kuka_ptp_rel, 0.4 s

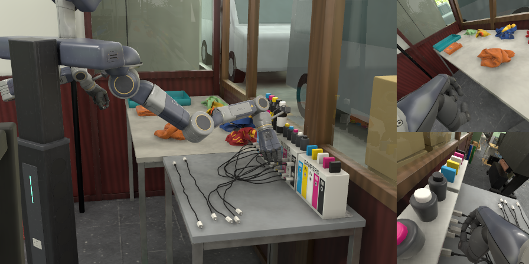R joints 48 59 -43 44 2 -98 129, 495 -610 91, 28 -18 -94, -81 -56 -13, 0, tips 15 38 106, 19 53 108, 6 45 62, -10 44 56, -22 42 51. L joints 79 69 -88 123 44 -75 72, 451 267 195, 11 -23 -97, -91 -42 0, 7, tips 18 -31 106, 18 -63 108, 7 -44 74, -10 -40 66, -21 -40 59. Torso joints 607. Base. Camera -1057 -1282 692, 80 54 -28, 56 -83 0

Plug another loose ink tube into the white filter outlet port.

R: PTP_REL {A1 0.24, A2 -0.17, A3 -0.07, A4 0.51, A5 -0.53, A6 0.33, A7 0.76}
R: GRIP(0.5)
L: PTP_REL {A1 -0.06, A2 0.00, A3 0.01, A4 -0.04, A5 -0.01, A6 -0.02, A7 0.02}
L: GRIP(6.9)
